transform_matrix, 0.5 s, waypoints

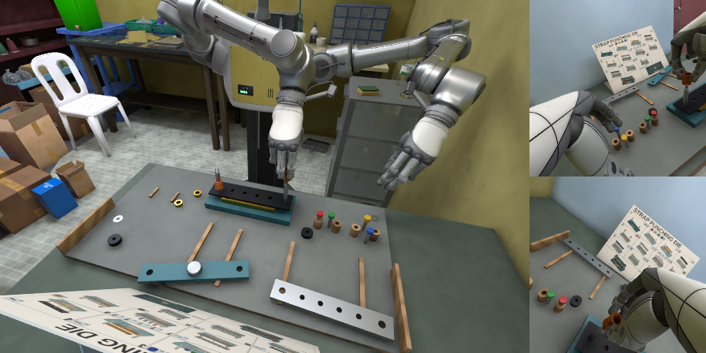R 610 229 155, 0 0 -100, 100 0 0, 12, tips 16 36 134, 26 66 135, 7 63 135, -12 47 60. L 550 460 151, 0 -34 -94, -99 16 -6, 65, tips 12 -10 134, 26 -91 136, 7 -91 135, -10 -43 71. Base. Camera 1085 298 517, -75 -20 -63, -27 96 2
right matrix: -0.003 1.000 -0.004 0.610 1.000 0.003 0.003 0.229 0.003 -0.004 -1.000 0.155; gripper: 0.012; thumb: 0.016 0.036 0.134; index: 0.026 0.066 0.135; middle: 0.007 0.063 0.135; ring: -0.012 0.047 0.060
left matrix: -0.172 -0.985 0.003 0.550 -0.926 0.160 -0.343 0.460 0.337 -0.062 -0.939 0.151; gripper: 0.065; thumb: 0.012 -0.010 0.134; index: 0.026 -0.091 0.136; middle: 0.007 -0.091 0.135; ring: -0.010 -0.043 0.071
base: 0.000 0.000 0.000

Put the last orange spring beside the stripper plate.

right matrix: -0.004 1.000 0.000 0.610 1.000 0.004 0.007 0.229 0.007 0.000 -1.000 0.150; gripper: 0.000; thumb: 0.017 0.050 0.129; index: 0.025 0.061 0.134; middle: 0.007 0.055 0.131; ring: -0.011 0.046 0.060
left matrix: -0.172 -0.985 0.003 0.550 -0.926 0.160 -0.343 0.460 0.337 -0.062 -0.939 0.152; index: 0.026 -0.092 0.136
